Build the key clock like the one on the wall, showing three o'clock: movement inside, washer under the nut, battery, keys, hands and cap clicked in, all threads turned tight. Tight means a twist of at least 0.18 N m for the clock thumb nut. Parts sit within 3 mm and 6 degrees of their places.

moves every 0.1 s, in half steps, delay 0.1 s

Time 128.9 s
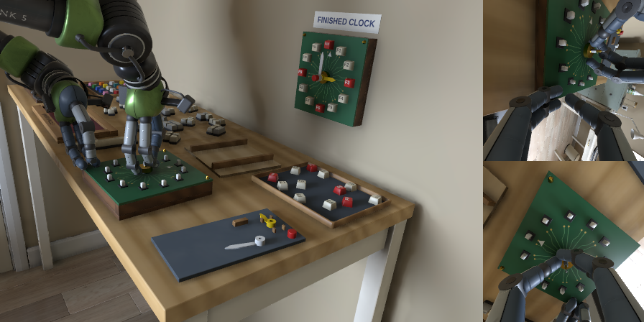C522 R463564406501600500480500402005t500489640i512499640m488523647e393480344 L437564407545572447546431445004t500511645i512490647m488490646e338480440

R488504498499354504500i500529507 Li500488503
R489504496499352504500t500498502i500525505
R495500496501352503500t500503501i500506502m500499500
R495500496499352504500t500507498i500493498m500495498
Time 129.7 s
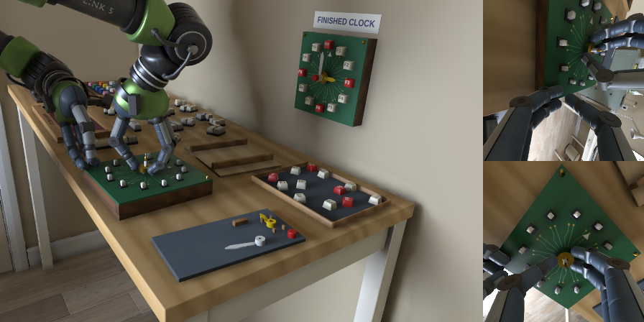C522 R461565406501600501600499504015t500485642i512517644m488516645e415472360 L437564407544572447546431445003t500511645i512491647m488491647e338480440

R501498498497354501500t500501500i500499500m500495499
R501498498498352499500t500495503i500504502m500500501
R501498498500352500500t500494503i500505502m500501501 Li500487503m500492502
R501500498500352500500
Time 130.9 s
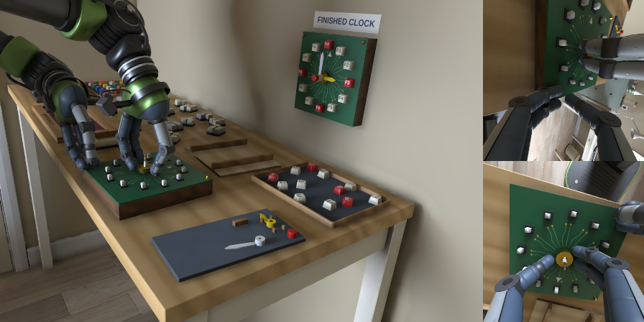C522 R462565406498600500412499548028t500477645i512522647m488522647e396478352 L437564407545572447546431445004t500511645i512490646m488490647e339480440

R502500501503374499500
R501500503503398497500
R502500501503434497500
hold
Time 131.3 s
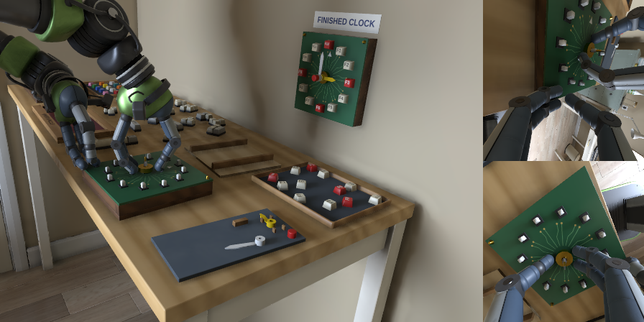C522 R462564406499600500403499474028t500477646i512522647m488522647e389480343 L437564407545572447546431445004t500511645i512490647m488490647e339480440

R502500501
hold
hold
R501502498500514500500t500506499i500495500m500495500
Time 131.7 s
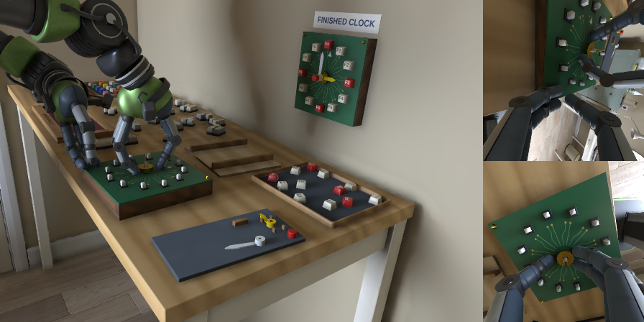C522 R463564406500600500408500462029t500476646i512522647m488522647e388480342 L437564407545572447546431445004t500511645i512490647m488490647e338480440

R501502496500532500500
R501502496500566500500t500506500i500495500m500495500
R501500496499596502500t500505500i500495500m500495500
R501500498498622499500t500499500i500498500m500499500
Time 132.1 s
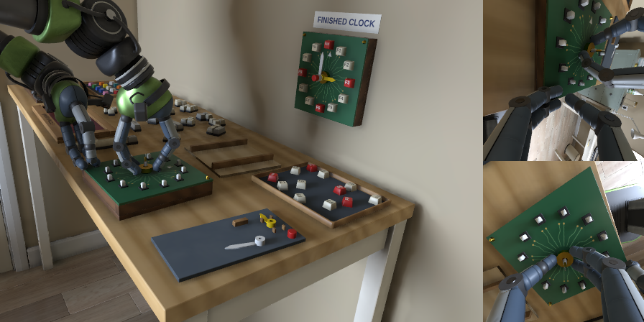C522 R463565406499600501401499484019t500482645i512517647m488518647e389480343 L437564407545572447546431445004t500511645i512490647m488490647e338480440

R501502498498636499500t500509496i500492497m500492497
R501502498498644499500t500523488i500482492m500482492
R501500498500646500500t500534479i500473486m500473486
R499500497499648502500t500533479i500473486m500473486
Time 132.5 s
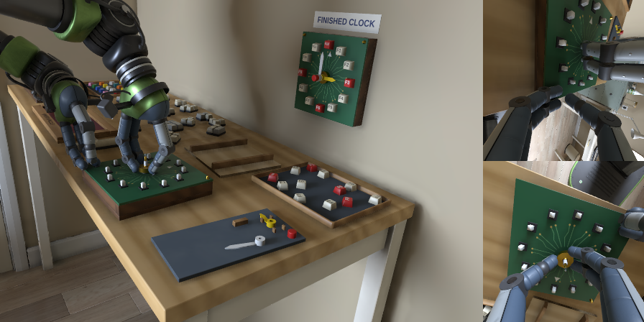C522 R462565405500600501420499559014t500484644i512515646m488516646e396478352 L437564407545572447546431445004t500511645i512490647m488490647e339480440

R498498499497648501500t500532481m500473487
R498498499497648501500
R498498499497646501500
R498498499499646502500
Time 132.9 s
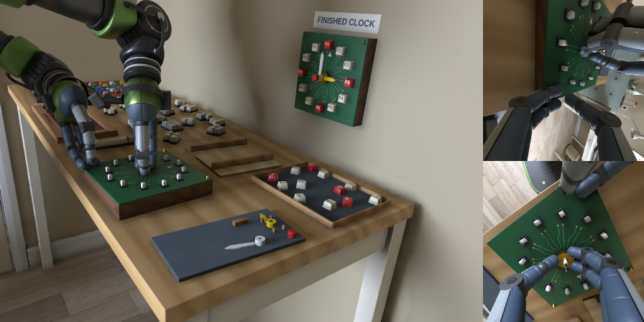C522 R462565405501600501494499600013t500485643i512514645m488516645e407474363 L437564407545572447546431445004t500511645i512490647m488490647e338480440

R497498501499646502500
R499498502501648503500 Li500486504
R499498502501648503500
R499498502501648503500
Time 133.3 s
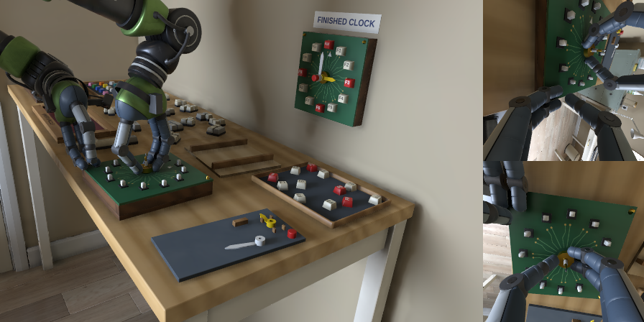C522 R462565405501600500571499570013t500485643i512514645m488516645e416470367 L437564407545572447546431445004t500511645i512490647m488490647e338480440

R499498502501648503500
R501498503501648503500
R501498503501648503500
R501498503502648501500
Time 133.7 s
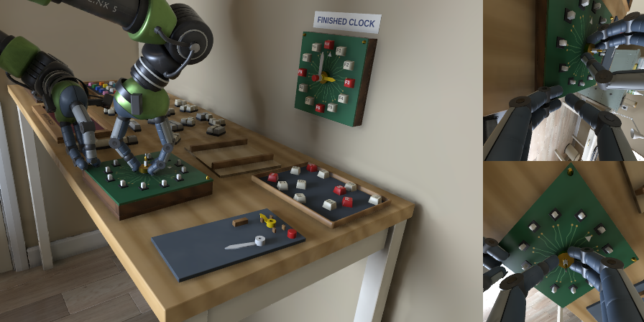C522 R462565406501600499600499491013t500485643i512514645m488516645e416471361 L437564407545572447546431445004t500511645i512490647m488490647e338480440

R502498501504648501500
R502498501504648499500
R502498501504650499500
R502498501503650499500
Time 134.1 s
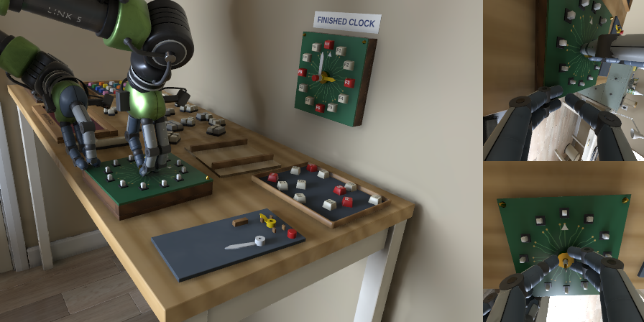C522 R462565406500600499558499419013t500485643i512514645m488516645e406477351 L437564407544572447546431445004t500511645i512490647m488490647e338480440

R503498499503648499500
R502498501504622499500
R500496500504586499500
R500500500500490500500
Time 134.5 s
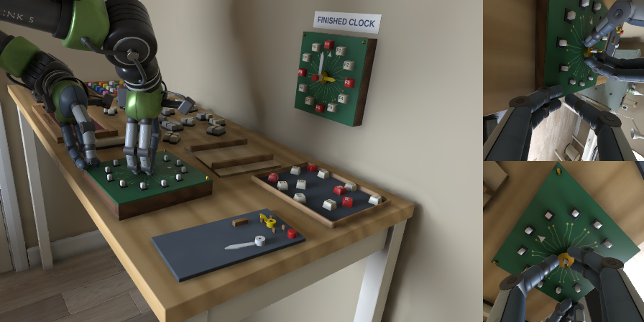C522 R462565406499600499483499401013t500485643i512514645m488516646e394480344 L437564407544572447546431445004t500511645i512490647m488490647e338480440

R498500499
hold
hold
hold
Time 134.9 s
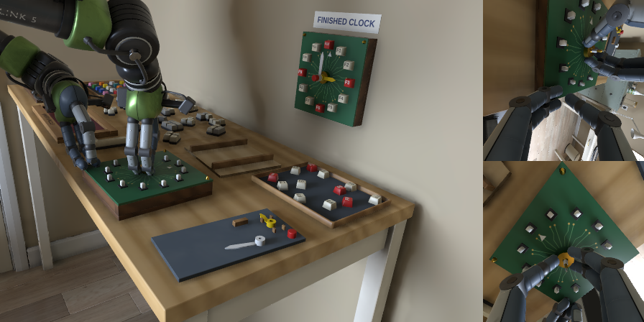C522 R462565406499600498494498400012t500485643i512514645m488515646e394479345 L437564407544572447546431445004t500511645i512490647m488490647e338480440

R501498498t500526486i500478490m500478490 L499504497t500504500i500482503m500488502
R501494498t500510496i500491497m500491497 L498496499t500512500i500472502m500478501
R500486500t500499500i500501500m500501500 L496482505502500501500t500520500i500461499m500467499
R500476500t500498500i500502500m500502500 L487470519505500504500t500519500i500457497m500464498
R500462500t500498500i500503500m500503500 L475464551511502510500i500461497m500468498
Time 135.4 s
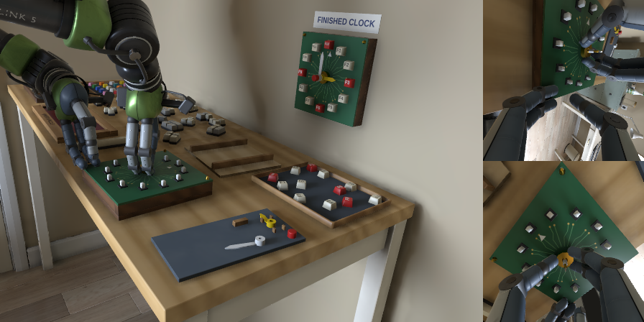C522 R462565406499600498493498400015t500483644i512515646m488516646e394480344 L437562407544572447546431445025t500521645i512480647m488479646e337480440

R498452499t500497500i500504500m500503500 L464462583520502517500i500470497m500476498
R498450499t500494500i500507500m500506500 L458458615529504522500i500502500m500499500
R498454499t500494501i500507500m500506500 L450460631533504528500i500519502m500513502
R500470500t500495501 L447462642536504531500i500522502m500517502
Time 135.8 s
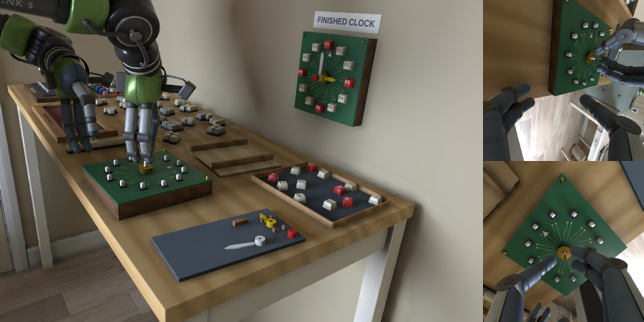C522 R462557406499600498493498400023t500480644i512519646m488520646e392480343 L433556419538580454550440438070t500534645i512444644m488449645e330479437

R498486499i500503501m500503501 L445464646538504532500
Rt500498501 L445464648540506532500i500507500
L445464648541506530500m500503500
L445464646539506530500
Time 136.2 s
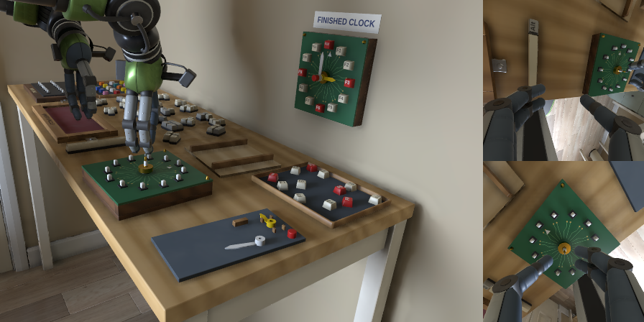C522 R462554406499600498494498400033t500475645i512525646m488525647e391480343 L424550444522593471557464426052t500534645i512465646m488465647e330479432

L447466641539504530500
L454470622534504526500
L464476597527502520500
L476484560517502512500
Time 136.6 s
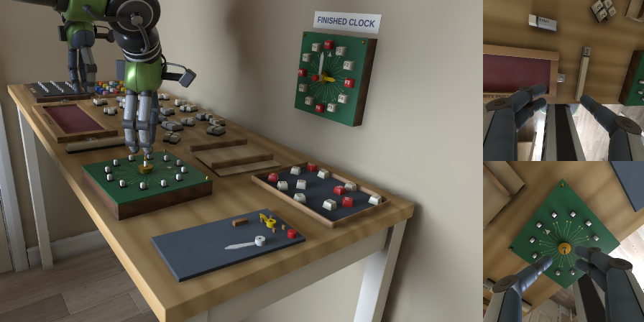C522 R462554406499600498494498400034t500474646i512525647m488525647e391480343 L415544468506600492558490419051t500534645i512466646m488467647e335479432

L488492530
hold
hold
hold
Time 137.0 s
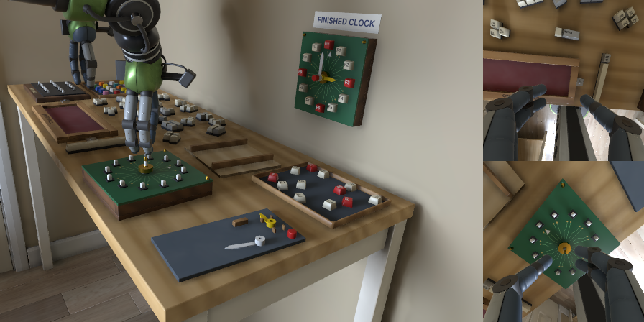C522 R462554406499600498494498400034t500474646i512525647m488525647e391480343 L412543476501600499558499418051t500534645i512466646m488467647e337480433

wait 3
R498498499
hold
hold
R496512499503476499500
R496526499503452499500
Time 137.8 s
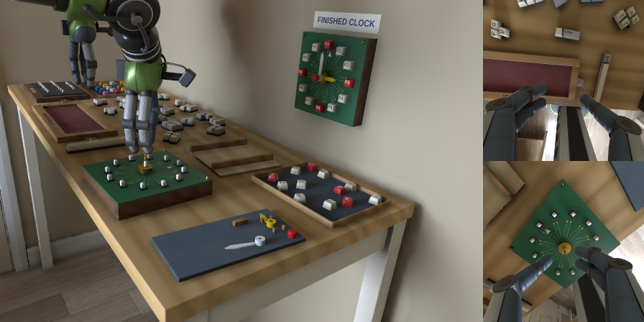C522 R462554406499600498494498400034t500474646i512525647m488525647e391480343 L412543476500600500558499418051t500534645i512466646m488467647e337480433

R497538497503426499500
R499540497503416499500
R496536499502416501500
R496530499502424501500
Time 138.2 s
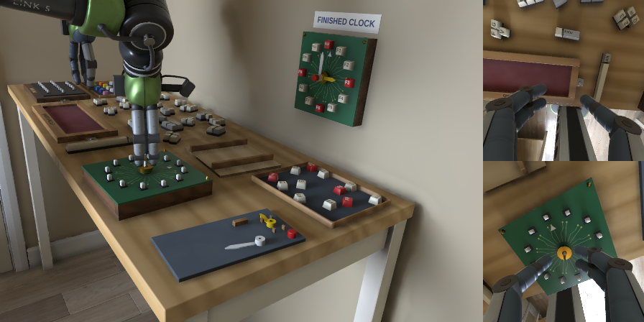C522 R462560406501600499535499406034t500474646i512525647m488525647e396479345 L412543476500600500558499418051t500534645i512466646m488467647e337480433

R496522499500442500500
R499516497500458500500
R498508499500476500500
hold
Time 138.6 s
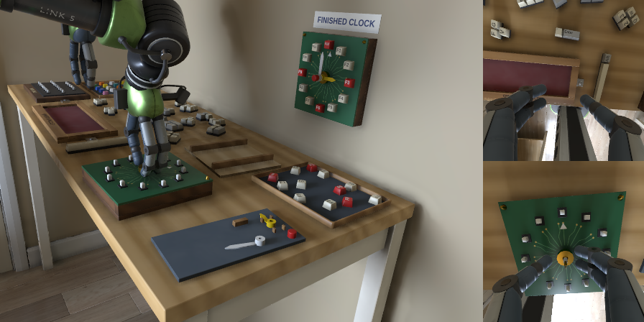C522 R462564406501600500564500423034t500474646i512525647m488525647e403477350 L412543476500600500558499418051t500534645i512466646m488467647e337480433

hold
L499498497
hold
R499500497t500504500i500496500m500495500
Rt500505500i500495500
Rt500505500i500495500m500494500
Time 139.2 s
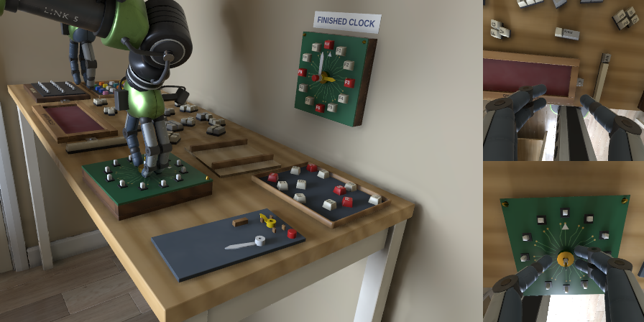C522 R462564406500600500566500425032t500475646i512524647m488524647e405477350 L412543476500600500558499418051t500534645i512466646m488467647e337480433

R498500499t500505500i500495500m500494500
Rt500505500i500495500m500494500
Rt500505500i500495500m500494500
Rt500505500i500499500m500499500
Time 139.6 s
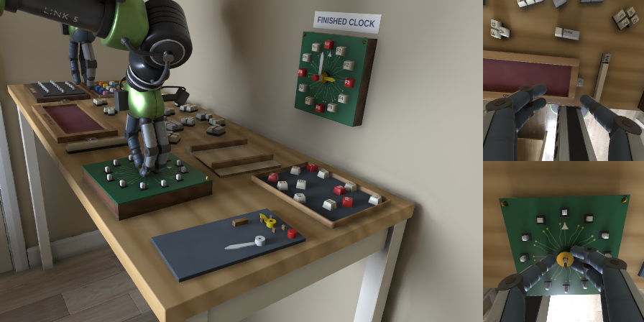C522 R462564406500600500566500425020t500481646i512519647m488518647e405477350 L412543476500600500558499418051t500534645i512466646m488467647e337480433

Rt500506498i500494498m500494498
Rt500520490i500483493m500483493
Rt500531481i500473487m500472486
R498500499500502500500t500534478i500471485m500470484
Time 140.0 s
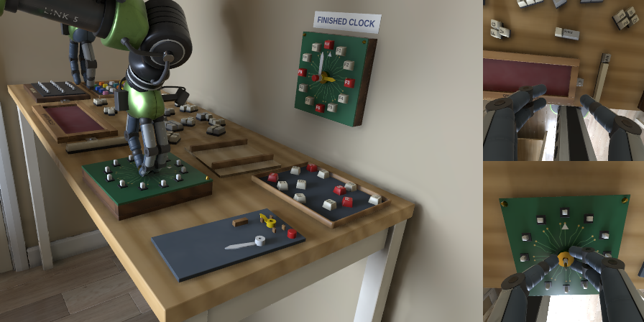C522 R462565406500600500566500425014t500485645i512516646m488516647e405477350 L412543476500600500558499418051t500534645i512466646m488467647e337480433

R499498497500508500500m500470485
R499498497500516500500t500532480i500471486
R499498497502522501500
R499498497502524501500
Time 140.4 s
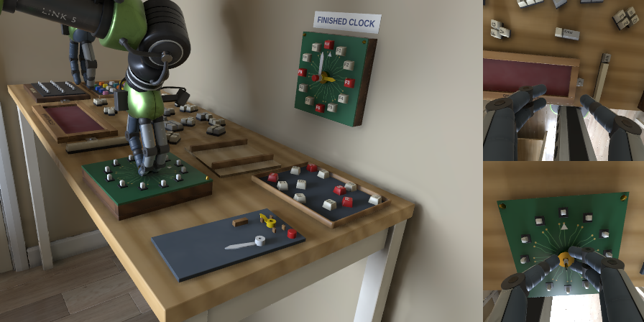C522 R462565406500600499562499422013t500486644i512516646m488516646e404477350 L412543476500600499558499418051t500534645i512466646m488467647e337480433

R499498497502524501500
R498498499500524500500
R498498499500494500500
hold
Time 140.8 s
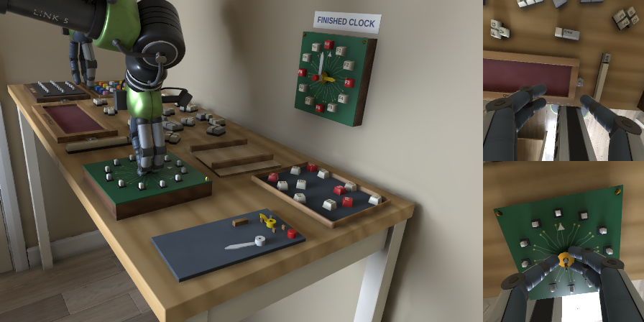C522 R462565406500600500552500415013t500486644i512515646m488516646e402478349 L412543476500600500558499418051t500534645i512466646m488467647e337480433

hold
hold
hold
Rt500519490i500483493m500483493
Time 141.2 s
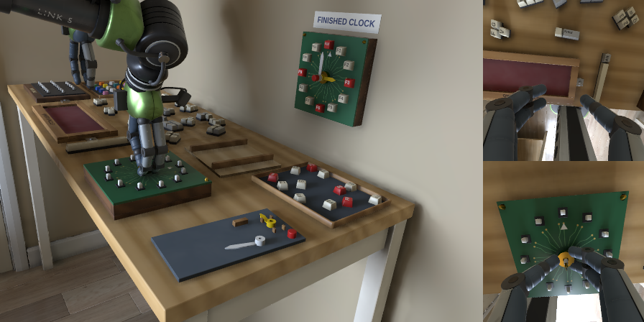C522 R462565406500600500558500419013t500486644i512516646m488516646e403478349 L412543476500600500558499418051t500534645i512466646m488467647e337480433

Rt500502500i500498500m500498500
Rt500499500i500501500m500501500
Rt500498500i500502500m500503500
Rt500497499i500503499m500503499
Rt500493500i500507500m500507500
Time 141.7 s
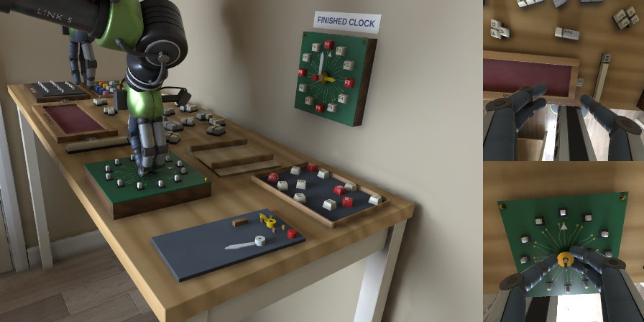C522 R462565406500600500558500418018t500483645i512518647m488518647e403478349 L412543476500600500558499418051t500534645i512466646m488467647e337480433

Rt500492501i500508500m500508500
Rm500505500
Ri500502500m500502500
hold
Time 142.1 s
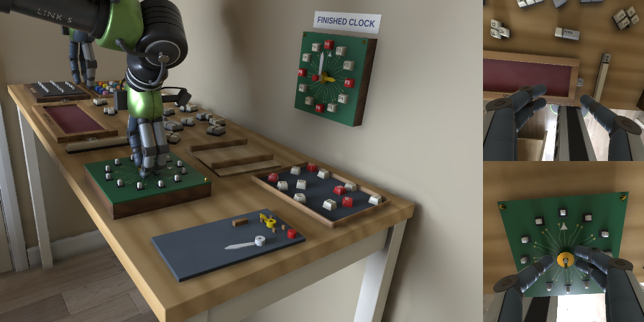C522 R462565406500600500558500418033t500475645i512526646m488525646e403478349 L412543476500600500558499418051t500534645i512466646m488467647e337480433

R499496497t500499500
R499492497
R499480497
R498466499
R498452499
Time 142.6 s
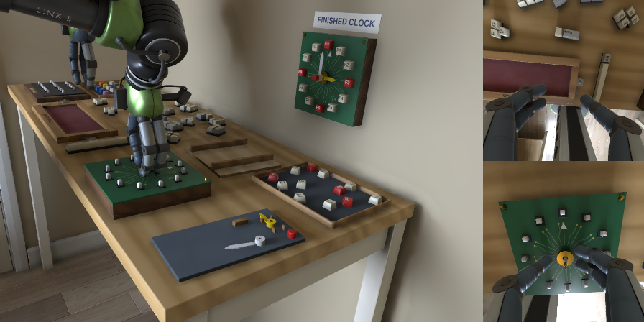C522 R462564406500600500558500418034t500474645i512525646m488525646e403478349 L412543476500600500558499418051t500534645i512466646m488467647e337480433

R498444499
R499450497
R499468497
hold
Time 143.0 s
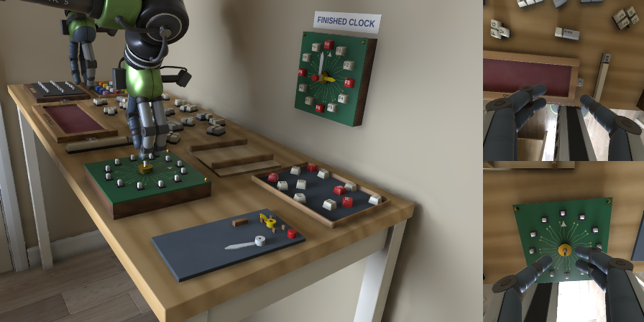C522 R462555406500600500558500418034t500474645i512525646m488525646e400478348 L412543476500600500558499418051t500534645i512466646m488467647e337480433

hold
hold
B502500502
B509500506
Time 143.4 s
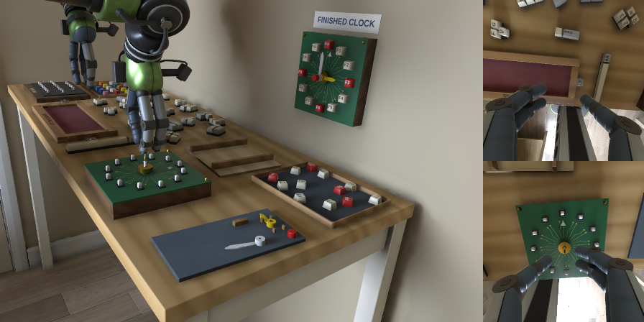C522 R462553406500600500558500418034t500474645i512525646m488525646e400478347 L412543476500600500558499418051t500534645i512466646m488467647e337480433

B520499514
B532498522
B542498529
B550499534
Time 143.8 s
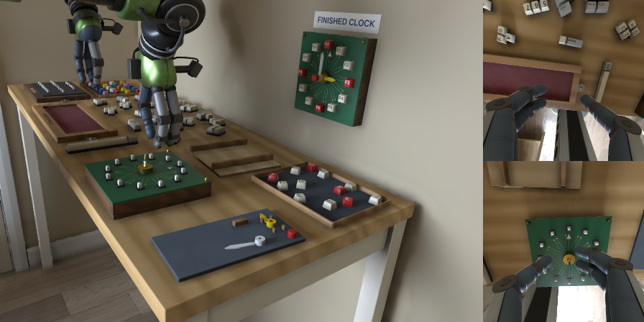C522 R466553412501600500561500421034t500474645i512525646m488525646e408478352 L414542480501600500561499420051t500534645i512466646m488467647e342480435

B555499537
B557499539
B557499539
B553499537
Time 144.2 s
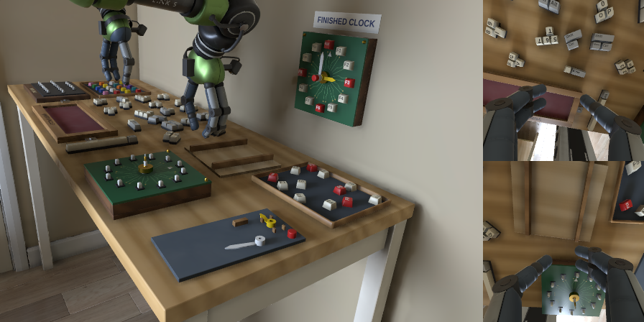C522 R487554435500600500570500428034t500474645i512525646m488525646e431478366 L427543497500600500569499428051t500534645i512466646m488467647e357480442

B547498533
B539499528
B530499521
B519499513
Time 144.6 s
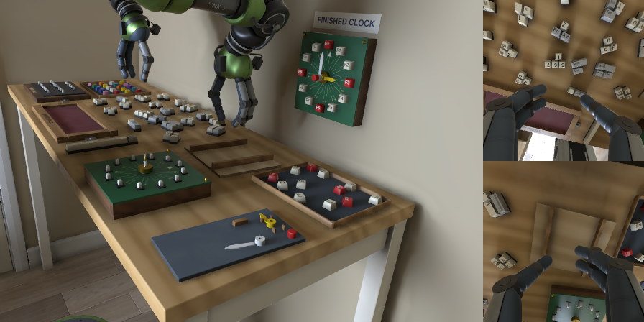C522 R499554454500600500576500435034t500474645i512525646m488525646e451478380 L434543510500600499576499435051t500534645i512466646m488467647e370480449

hold
hold
hold
hold
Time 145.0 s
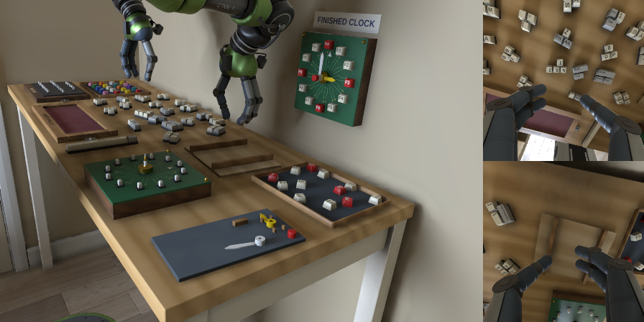C522 R501553457500600500577500436034t500474645i512525646m488525646e456479384 L434543512501600500577499436051t500534645i512466646m488467647e373480451

hold
hold
hold
hold
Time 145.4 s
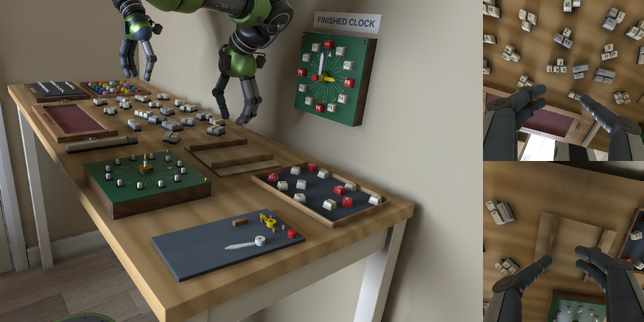C522 R501554457500600500577500436034t500474645i512525646m488525646e456478384 L435543512501600500577499436051t500534645i512466646m488467647e373480451

hold
hold
hold
hold
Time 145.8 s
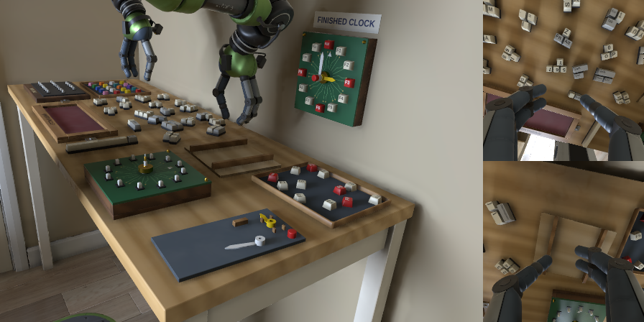C522 R501553457500600500577500436034t500474645i512525646m488525646e456478384 L434543512501600500577499436051t500534645i512466646m488467647e373480451

R502500494t500501500
R518508466500496500500t500503500i500498500m500498500
R535514432500492500500t500508498i500494499m500494499
R551520397500490500500t500503500i500498500m500498500
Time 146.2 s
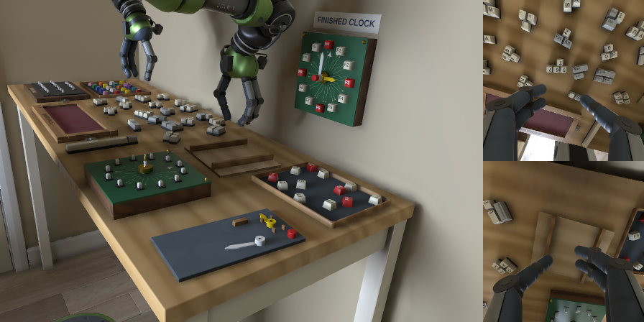C522 R502554454500600500578500437031t500476645i512524646m488524646e456478384 L435543512501600500577499436051t500534645i512466646m488467647e373480451

R562522377500488500500t500499500
R565522368500486500500
R569522367498486499500
R566526370498486499500
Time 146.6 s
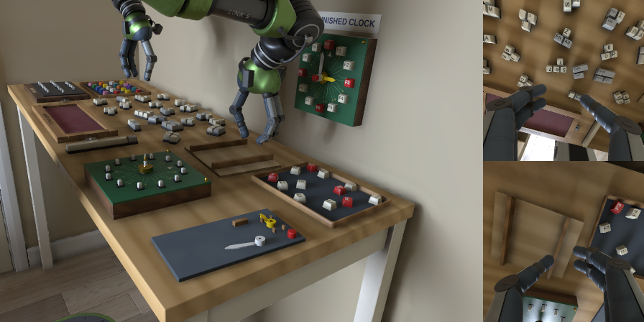C522 R512558434500600501582501443029t500477645i512523646m488522646e456479379 L434543512501600500577499436051t500534645i512466646m488467647e373480451

R564532376498486499500
R554534394498488499500
R542530417498490499500
R525520449
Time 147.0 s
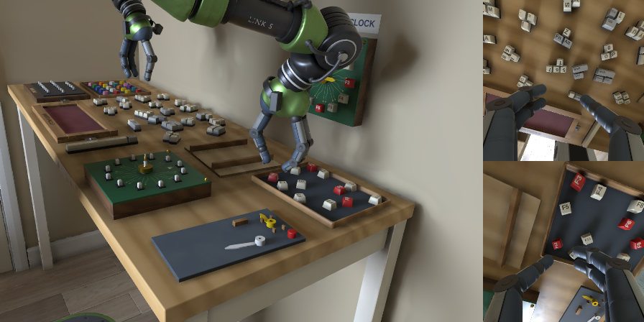C522 R523563413500600501586501449029t500476645i512523646m488522646e461478377 L435543512501600500577499436051t500534645i512466646m488467647e373480451

hold
hold
hold
hold
